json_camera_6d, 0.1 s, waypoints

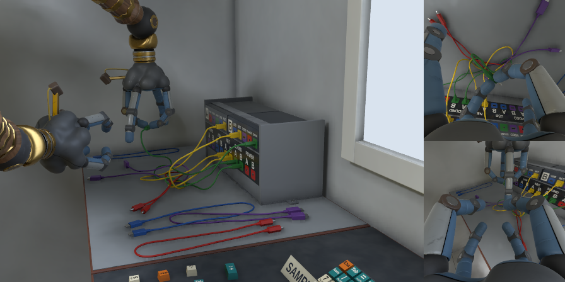R -274 -4 1038, 29 -5 96, 66 74 -16, 55, tips 0 -37 179, 37 0 179, 0 37 178, -37 0 178. L -174 -35 1228, 3 97 23, -96 -4 28, 4, tips 0 11 162, 117 0 177, 0 -12 162, -116 0 177. Base. Camera 1209, -3 -97 -23
{"right": {"position": [-0.274, -0.004, 1.038], "rotation": [0.695, -0.675, -0.249, 0.658, 0.736, -0.157], "gripper": 0.055, "thumb": [0.000, -0.037, 0.179], "index": [0.037, 0.000, 0.179], "middle": [0.000, 0.037, 0.178], "ring": [-0.037, 0.000, 0.178]}, "left": {"position": [-0.174, -0.035, 1.228], "rotation": [-0.285, 0.225, -0.932, -0.958, -0.037, 0.284], "gripper": 0.004, "thumb": [0.000, 0.011, 0.162], "index": [0.117, 0.000, 0.177], "middle": [0.000, -0.012, 0.162], "ring": [-0.116, 0.000, 0.177]}, "base": [0.000, 0.000, 0.000]}

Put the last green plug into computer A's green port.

{"right": {"position": [-0.235, -0.025, 1.047], "rotation": [0.695, -0.675, -0.249, 0.658, 0.736, -0.158], "gripper": 0.055, "thumb": [0.000, -0.038, 0.179], "index": [0.037, 0.000, 0.179], "middle": [0.000, 0.038, 0.178], "ring": [-0.037, 0.000, 0.178]}, "left": {"position": [-0.174, -0.035, 1.228], "rotation": [-0.285, 0.223, -0.932, -0.958, -0.038, 0.284], "gripper": 0.000, "thumb": [0.000, 0.005, 0.157], "index": [0.116, 0.000, 0.177], "middle": [0.001, -0.002, 0.155], "ring": [-0.115, 0.000, 0.177]}, "base": [0.000, 0.000, 0.000]}
